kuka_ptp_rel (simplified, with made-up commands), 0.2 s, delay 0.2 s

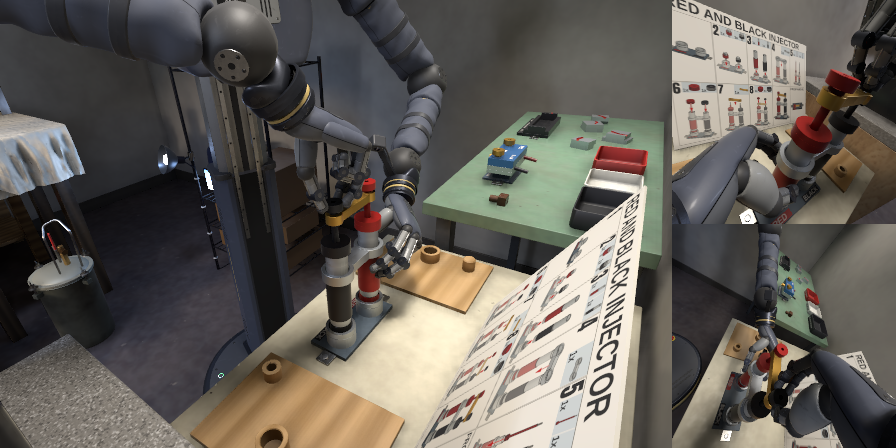R joints 89 34 -109 99 112 -41 -45, 464 -35 258, 1 -1 -100, -10 99 -1, 18, tips 14 30 124, 24 63 125, 5 63 124, -10 42 56, -22 42 51. L joints 8 41 -56 102 -8 -13 109, 426 47 106, 7 -82 -57, -100 -9 0, 30, tips 15 -26 124, 24 -70 125, 5 -71 125, -10 -43 56, -22 -42 51. Torso joints 847. Base. Camera 883 -253 475, -78 41 -47, 49 87 -6

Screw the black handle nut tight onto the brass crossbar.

R: PTP_REL {A1 0.21, A2 0.91, A3 -0.77, A4 4.36, A5 -20.06, A6 0.88, A7 27.75}
R: GRIP(2.6)
L: PTP_REL {A1 -0.10, A2 -0.11, A3 0.06, A4 -0.12, A5 -0.14, A6 0.07, A7 -0.01}
L: GRIP(14.9)
SET_torso({t1 0.9})
